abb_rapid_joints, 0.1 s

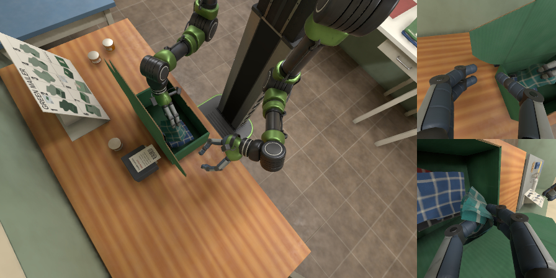R joints -23 1 107 7 -99 -64, 452 53 171, 7 76 -64, -4 65 76, 0, tips 0 -7 147, 12 7 148, -12 8 148. L joints 37 -14 123 68 -109 37, 455 261 252, 77 -29 -57, -35 -94 1, 33, tips 0 26 145, 12 -25 147, -12 -24 147. Torso joints 715. Base. Camera 605 344 934, -28 -19 -94, -79 60 12
T_ROB_R: MoveAbsJ [-22.9,0.9,106.5,7.2,-99.0,-64.2], vmax, fine, tool0;
T_ROB_R: g_MoveTo 0.0;
T_ROB_R: Set_thumb [0.0,-6.9,147.0];
T_ROB_R: Set_index [11.5,7.4,148.0];
T_ROB_R: Set_middle [-11.5,8.2,147.7];
T_ROB_L: MoveAbsJ [36.8,-13.8,122.8,68.4,-109.3,36.9], vmax, fine, tool0;
T_ROB_L: g_MoveTo 33.1;
T_ROB_L: Set_thumb [0.0,25.7,145.5];
T_ROB_L: Set_index [11.5,-24.9,147.1];
T_ROB_L: Set_middle [-11.5,-24.0,146.8];
Set_torso [715.0];
Set_base [0.0,0.0,0.0];

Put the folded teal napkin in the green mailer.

T_ROB_R: MoveAbsJ [-20.7,1.1,101.3,9.9,-95.4,-67.0], vmax, fine, tool0;
T_ROB_R: Set_thumb [0.0,1.0,143.8];
T_ROB_R: Set_index [11.5,1.0,145.6];
T_ROB_R: Set_middle [-11.5,2.1,145.5];
T_ROB_L: g_MoveTo 33.3;
T_ROB_L: Set_thumb [0.0,25.4,145.4];
T_ROB_L: Set_index [11.5,-24.3,147.1];
T_ROB_L: Set_middle [-11.5,-23.6,146.8];
Set_base [0.1,-0.1,0.0];
